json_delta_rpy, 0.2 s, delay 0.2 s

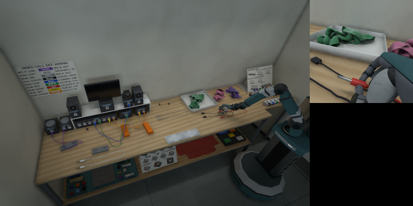R 431 -479 37, 56 -2 -83, -4 -100 0, 2, tips 18 34 106, 18 58 108, 6 44 64. Base. Camera 1537 546 1282, -25 -71 -66, -95 30 3

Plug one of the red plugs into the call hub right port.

{"arm": {"position": {"x": -14.0, "y": 5.3, "z": 42.4}, "rotation": {"roll": 2.9, "pitch": 2.9, "yaw": 0.5}, "grip": 0.00, "thumb": {"thumb_x": 0.0, "thumb_y": 1.4, "thumb_z": -0.3}, "index": {"index_x": 0.3, "index_y": -1.2, "index_z": -0.8}}}
